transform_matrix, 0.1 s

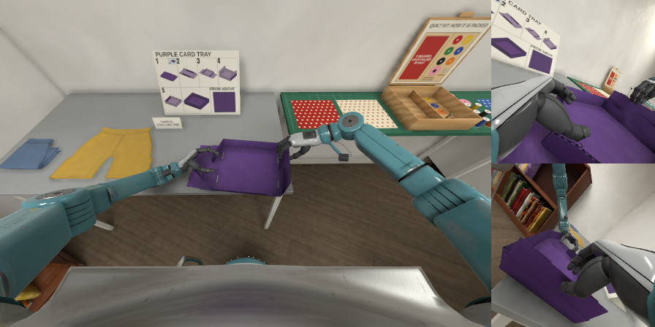R 500 -152 111, 4 34 -94, 10 93 34, 27, tips 15 25 124, 21 67 125, 4 67 125. L 518 131 47, -8 -96 -28, -97 13 -18, 61, tips 16 -9 124, 21 -85 126, 7 -86 125. Base. Head 0 55. Camera 123 0 600, 57 0 -82, 0 -100 0
right matrix: -0.995 0.095 0.036 0.500 0.102 0.934 0.341 -0.152 -0.001 0.343 -0.939 0.111; gripper: 0.027; thumb: 0.015 0.025 0.124; index: 0.021 0.067 0.125; middle: 0.004 0.067 0.125
left matrix: -0.210 -0.975 -0.075 0.518 -0.255 0.129 -0.958 0.131 0.944 -0.182 -0.276 0.047; gripper: 0.061; thumb: 0.016 -0.009 0.124; index: 0.021 -0.085 0.126; middle: 0.007 -0.086 0.125
base: 0.000 0.000 0.000
head: 0.000 0.961

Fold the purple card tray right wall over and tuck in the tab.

right matrix: -0.995 0.096 0.035 0.501 0.102 0.934 0.342 -0.143 0.000 0.344 -0.939 0.111; gripper: 0.025; thumb: 0.015 0.027 0.124; middle: 0.004 0.068 0.125
left matrix: -0.194 -0.977 -0.083 0.517 -0.259 0.133 -0.957 0.131 0.946 -0.164 -0.279 0.043; gripper: 0.062; thumb: 0.015 -0.010 0.125; middle: 0.004 -0.086 0.125
